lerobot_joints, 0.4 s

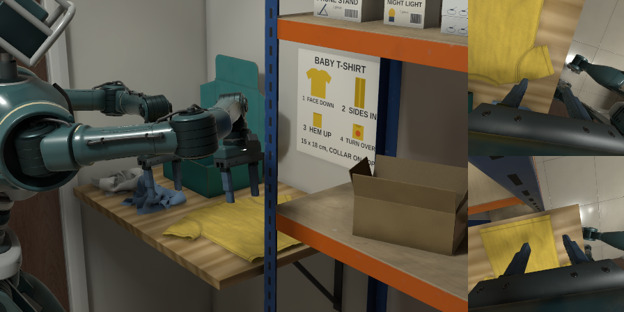R joints 99 35 -99 91 -91 95 -49, 503 -196 150, 2 -21 -98, -97 -25 3, 64. L joints 79 21 -81 111 80 -91 15, 375 -3 117, 4 -13 -99, -96 -27 0, 70. Torso joints 360. Base. Camera -141 -1596 754, 39 87 -31, 91 -41 -1
{"right_j1.pos": 99.0, "right_j2.pos": 34.6, "right_j3.pos": -99.2, "right_j4.pos": 91.5, "right_j5.pos": -90.7, "right_j6.pos": 95.2, "right_j7.pos": -48.8, "right_grip.pos": 58, "left_j1.pos": 79.2, "left_j2.pos": 20.9, "left_j3.pos": -81.0, "left_j4.pos": 111.3, "left_j5.pos": 80.2, "left_j6.pos": -90.8, "left_j7.pos": 14.7, "left_grip.pos": 63, "t1.pos": 359.6, "forward.pos": 0.0, "left.pos": 0.0, "turn_left.pos": 0.0}

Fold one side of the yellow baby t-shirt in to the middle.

{"right_j1.pos": 94.7, "right_j2.pos": 37.6, "right_j3.pos": -101.7, "right_j4.pos": 92.7, "right_j5.pos": -96.3, "right_j6.pos": 89.7, "right_j7.pos": -49.8, "right_grip.pos": 27, "left_j1.pos": 76.2, "left_j2.pos": 18.7, "left_j3.pos": -84.2, "left_j4.pos": 108.1, "left_j5.pos": 76.2, "left_j6.pos": -88.6, "left_j7.pos": 13.9, "left_grip.pos": 27, "t1.pos": 359.6, "forward.pos": 0.0, "left.pos": 0.0, "turn_left.pos": 0.0}
